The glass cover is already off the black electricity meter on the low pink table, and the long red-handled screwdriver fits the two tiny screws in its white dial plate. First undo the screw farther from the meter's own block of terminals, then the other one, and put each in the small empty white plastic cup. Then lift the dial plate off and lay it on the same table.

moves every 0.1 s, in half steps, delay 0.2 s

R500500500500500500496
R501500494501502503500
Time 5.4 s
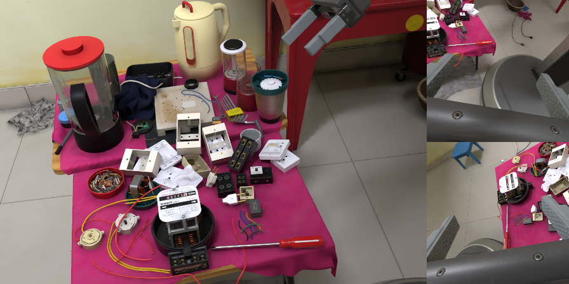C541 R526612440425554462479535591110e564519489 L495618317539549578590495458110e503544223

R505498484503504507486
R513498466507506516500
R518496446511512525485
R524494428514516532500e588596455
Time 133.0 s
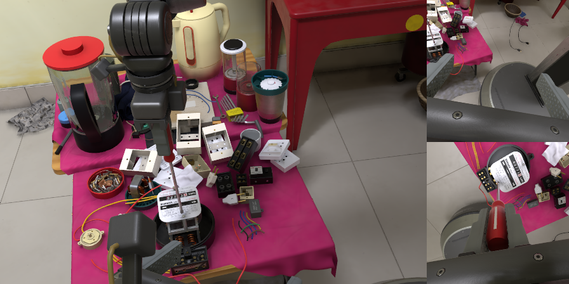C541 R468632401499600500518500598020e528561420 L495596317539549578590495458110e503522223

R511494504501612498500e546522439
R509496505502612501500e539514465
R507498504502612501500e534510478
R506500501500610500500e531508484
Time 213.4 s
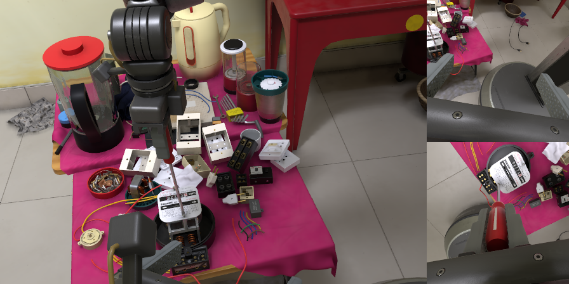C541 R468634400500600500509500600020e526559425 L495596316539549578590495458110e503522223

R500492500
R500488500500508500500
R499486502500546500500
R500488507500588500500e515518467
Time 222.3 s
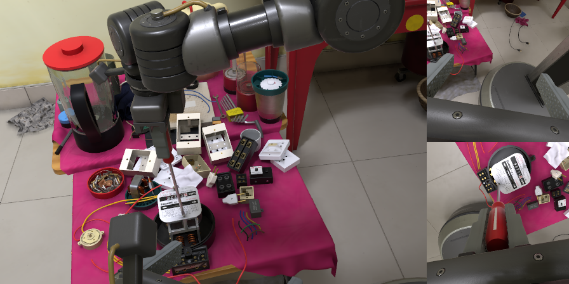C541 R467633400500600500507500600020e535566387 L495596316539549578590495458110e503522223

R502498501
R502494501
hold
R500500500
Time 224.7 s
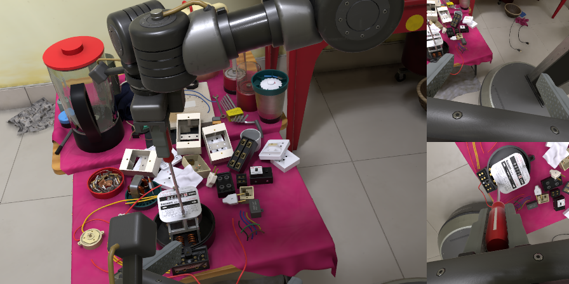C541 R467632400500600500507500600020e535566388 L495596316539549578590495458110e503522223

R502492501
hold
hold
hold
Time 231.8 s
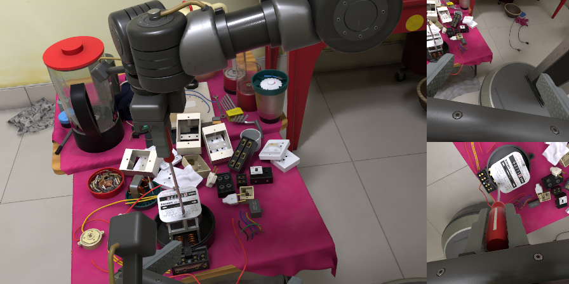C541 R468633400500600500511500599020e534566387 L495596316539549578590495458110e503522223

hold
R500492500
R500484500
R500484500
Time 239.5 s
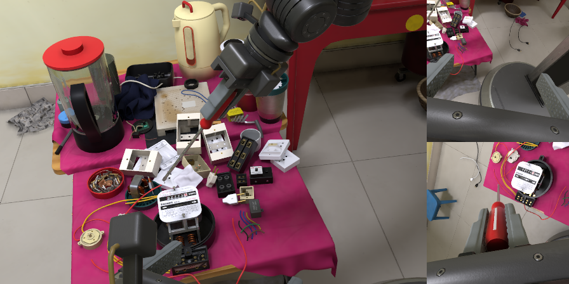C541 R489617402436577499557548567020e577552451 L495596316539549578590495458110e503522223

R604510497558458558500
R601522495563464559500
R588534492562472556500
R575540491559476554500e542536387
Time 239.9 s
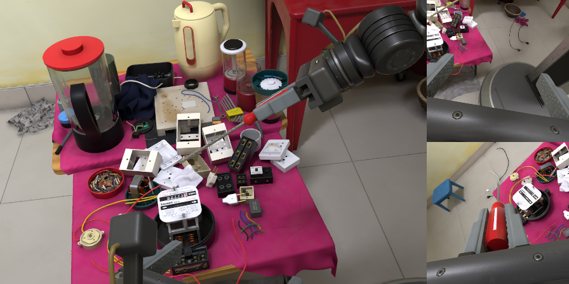C541 R509618402412547499516531594020e595550446 L496596316539549578590495458110e503522223

R548538494543486545500e525540373
R530540497530494536500e499544366
R513538501521496531500e465546365
R505534503513496524500e444540383
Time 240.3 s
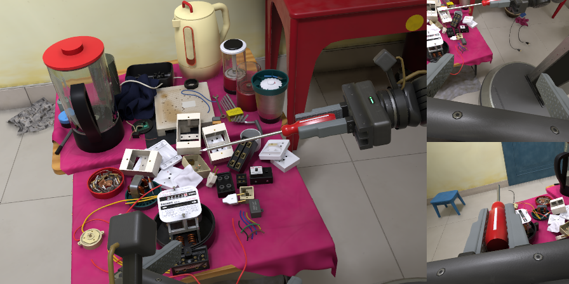C541 R523626401401511497497496600020e604557424 L495596316539549578590495458110e503522223

R505526499505498515500e439530412
R505514496499500506500
hold
R501500503
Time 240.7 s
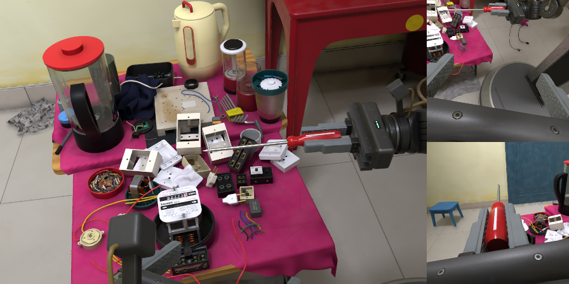C541 R525633400400496496496487599020e594565399 L495596316539549578590495458110e503522223

hold
hold
R500504500 L500504500
R500512500e497514498 L500512500e500514500
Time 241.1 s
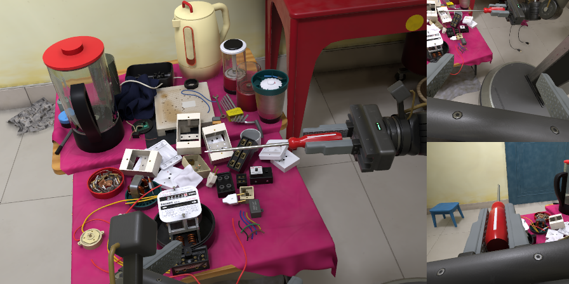C541 R525633400400496496496488599020e593566397 L495596317539549578590495458110e503522223

R498522499e500526500 L500522500e501524498
R498532499e503534502 L500532500e499534497
R500540500e501540498 L500538500e500538500
R500546500e492544493 L500546500e499544502
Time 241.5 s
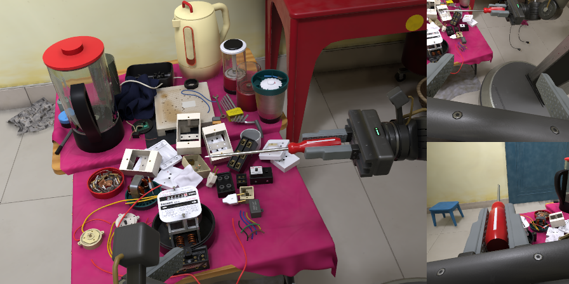C541 R525637400400496496496488599020e592569397 L495600317539549578590495458110e503525223

R500550500e486546492 L500552500e500546504
R500548500e488546493 L500550500e501546503
R499544502e498542499 L500542500e500542500
R500542500e502540501 L500540500e501540498
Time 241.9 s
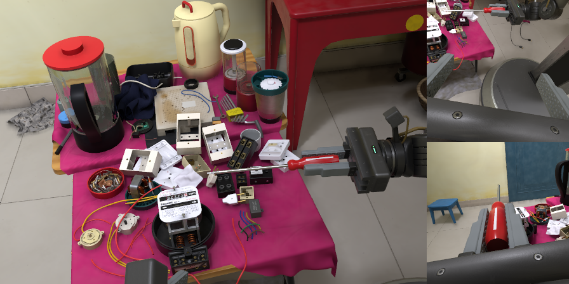C541 R525647400400496496496488599020e591578396 L495610316539549578590495458110e503534224

R502540501e500540500 L500540500e500540500
R500540500e502542501 L500540500e500542500
R500540500e502542501 L500540500e501542498
R500542500e498542499 L500542500e500542500
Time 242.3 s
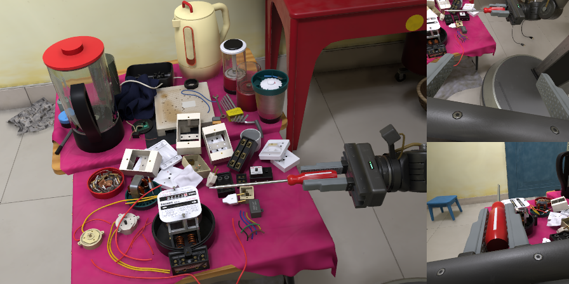C541 R525656400400496496496488599020e590587396 L495619316539549578590495458110e503543224

R500542500e500542500 L502542501e500542500
R500542500e500542500 L500542500e500542500
R502540501e503542502 L500540500e501540498
R500542500e502542501 L500542500e500542500
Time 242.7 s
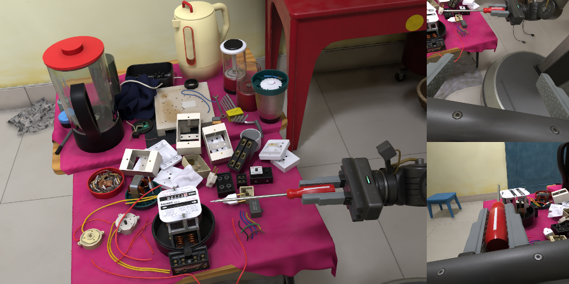C541 R525665400400496496496488599020e590596396 L495628317539549578590495458110e503552224

R500544500e498542499 L500542500e500542500
R500540500e501542498 L500540500e500542500
R500538500e503540502 L500540500e501540498
R500540500e502540501 L500540500e501540498
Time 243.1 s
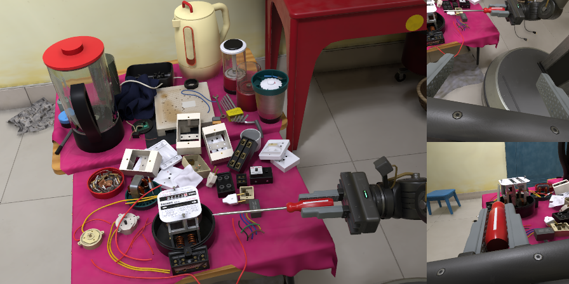C541 R525675400400496496496488599020e590605396 L495638316539549578590495458110e503562224

R500540500e502540501 L500540500e501540498
R500540500e500540500 L500540500e500540500
R500542500e498542499 L501542498e500540500
R500542500e498542499 L500540500e500540500
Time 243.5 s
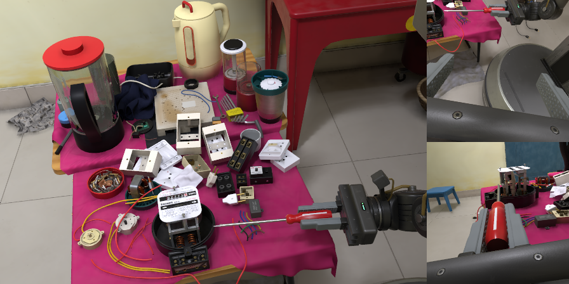C541 R525683400400496496496488599020e590614396 L495646316539549578590495458110e503570224

R500540500e504540500 L500538500e501540498
R500538500e504540500 L500540500e500540500
R502534501e510538503 L500536500e499538497
R500528500e517534510 L500528500e499534495
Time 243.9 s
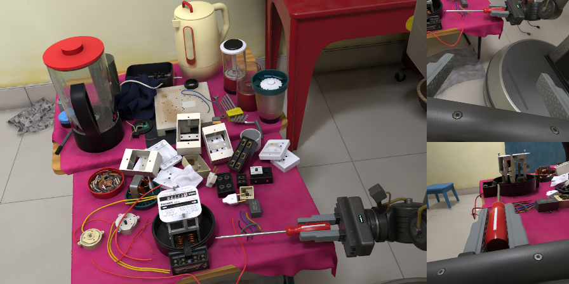C541 R525692400400496496496488599020e590623396 L495655316539549578590495458110e503579224

R500518500e514524508 L500518500e500524496
R500508500e504512500
Re499502497
hold
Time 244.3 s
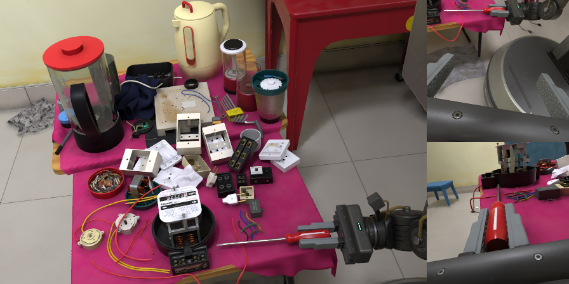C541 R525698400400496496496488599020e593630397 L495660316539549578590495458110e503586223

hold
hold
R500500500500500500518
hold
hold
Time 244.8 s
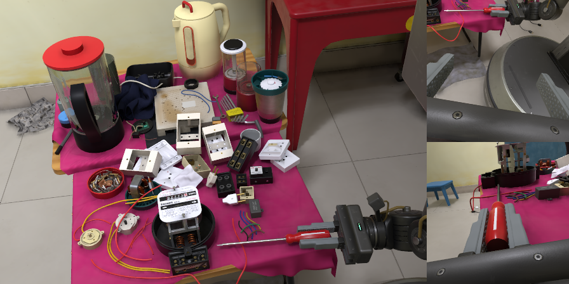C541 R525698400400496496496488599020e593630397 L495660316539549578590495458110e503587223

hold
hold
hold
hold
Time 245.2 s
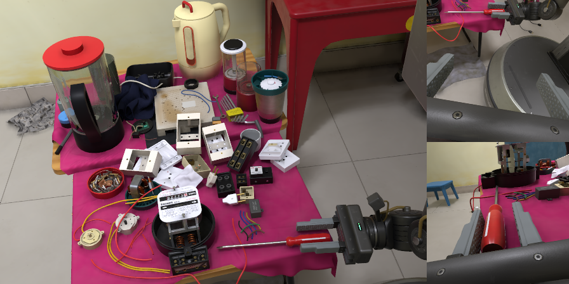C541 R525698400400496496496488599038e593630397 L495660316539549578590495458110e503587223

R500492500e499492497 L500492500e500492500
R500478500e499478497 L500478500e500478500
R500464500e499464497 L500466500e500464500
R500454500e505456503 L500456500e500456500
R500446500e514452511 L500446500e500450496
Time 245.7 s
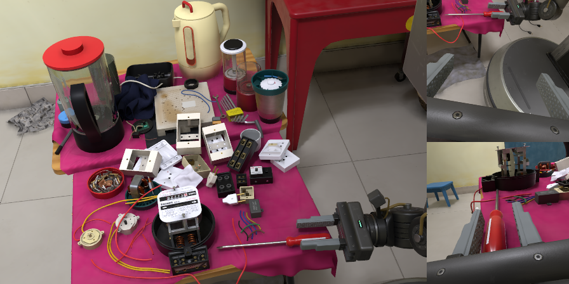C541 R525694400400496496496488599038e593628397 L495657316539549578590495458110e503584223

R500450500e510454506 L500450500e500454496
R500454500e503458502 L500454500e501458498
R498458499e501460498 L500458500e500458500
R500458500e499460497 L500460500e500458500
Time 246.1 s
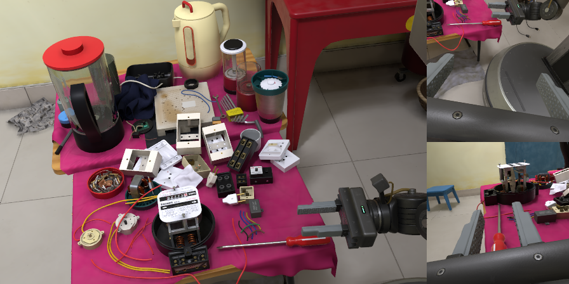C541 R525683400400496496496488599038e595618399 L495646316539549578590495458110e503574222

R500460500e498460496 L502460501e499460502
R500460500e498460496 L502462501e501460503
R500460500e498460496 L500462500e499460502
R500458500e501458498 L500458500e500458500
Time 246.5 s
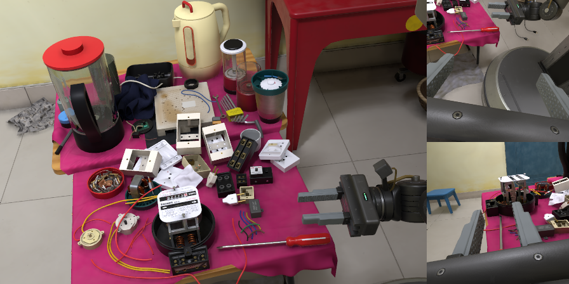C541 R525674400400496496496488599038e595609399 L496637316539549578590495458110e503565222

R500458500e501458498 L500458500e500460500
R500460500e496458495 L500462500e501460503
R500470500e483464485 L500472500e500464507
R498484499e487478487 L500484500e500478504
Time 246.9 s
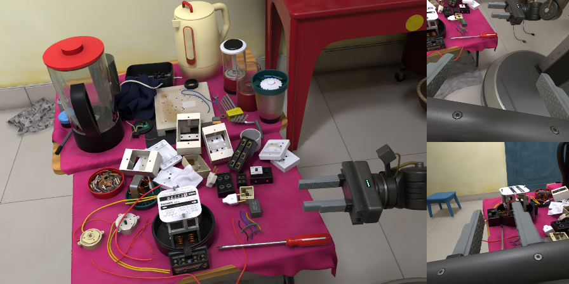C541 R525665400400496496496488599038e595600399 L495628316539549578590495458110e503556222

Re496494495
hold
hold
hold
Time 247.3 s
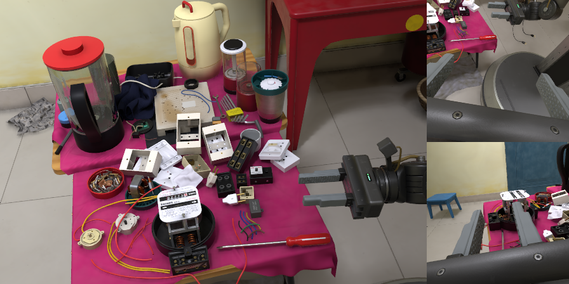C541 R525662400400496496496488599038e592595397 L496626316539549578590495458110e503551223

hold
R487500506497506493500
R471500513494512487494
R455498520489520479500e532484563
R442498523484528472500e533480578
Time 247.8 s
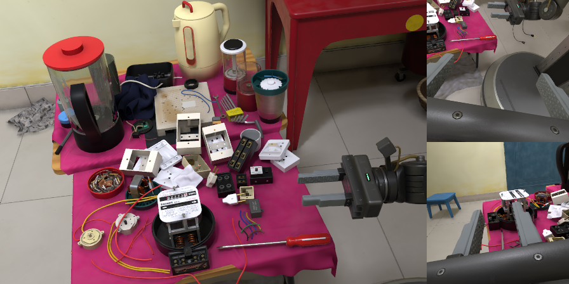C541 R524662401400498497498489599038e593595398 L495625316539549578590495458110e503552223

R424502526483528462496e512482584
R404506531485524456500e485490584
R390510532485516451500e460496579
R384510531487508452500
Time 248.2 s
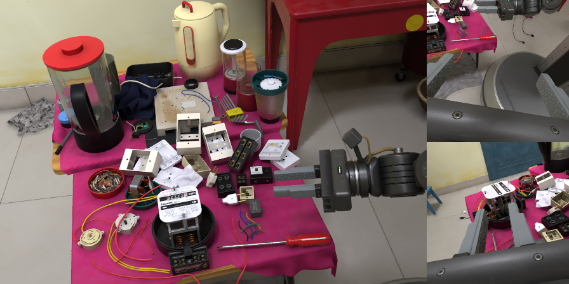C541 R511662406403518515514497599028e597592413 L496625316539549578590495458110e503551223

R385510532488502453496
R385512532490500454500
R392510529491500457500
R406508525492500463500
